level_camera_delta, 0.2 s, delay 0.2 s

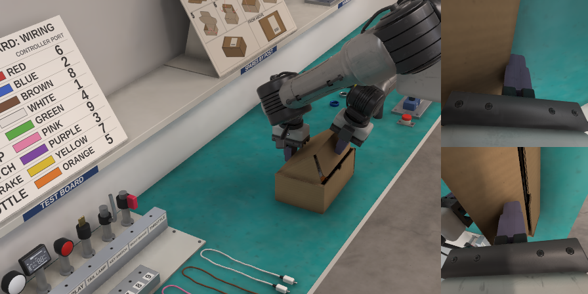R 287 871 1453, -30 93 19, 79 36 -49, 0. L 156 932 1522, 0 100 0, -85 -1 53, 0. Base. Camera 1816, -3 51 86, 100 5 0

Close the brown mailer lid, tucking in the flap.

R500520500503500505501 L503500500500500499501 B500500500
